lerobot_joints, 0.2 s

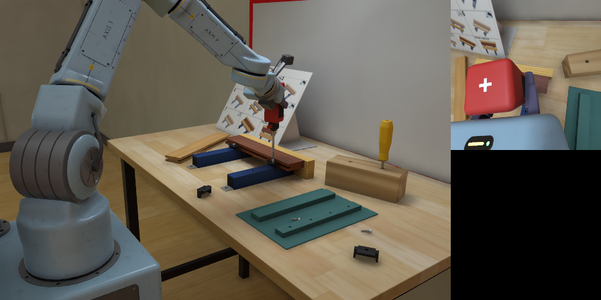R joints -45 37 -46 111 -43 -38 -107, 669 150 216, 78 28 -56, 33 -94 0, 41. Torso joints 517. Base. Camera -52 -665 431, 52 80 -31, 84 -55 0
{"j1.pos": -45.1, "j2.pos": 36.9, "j3.pos": -46.2, "j4.pos": 110.9, "j5.pos": -42.7, "j6.pos": -37.7, "j7.pos": -107.2, "grip.pos": 57, "t1.pos": 517.4, "forward.pos": 0.0, "left.pos": 0.0, "turn_left.pos": 0.0}

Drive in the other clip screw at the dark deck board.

{"j1.pos": -44.8, "j2.pos": 37.6, "j3.pos": -46.0, "j4.pos": 110.9, "j5.pos": -41.9, "j6.pos": -38.3, "j7.pos": -107.4, "grip.pos": 44, "t1.pos": 517.4, "forward.pos": 0.0, "left.pos": 0.1, "turn_left.pos": 0.0}
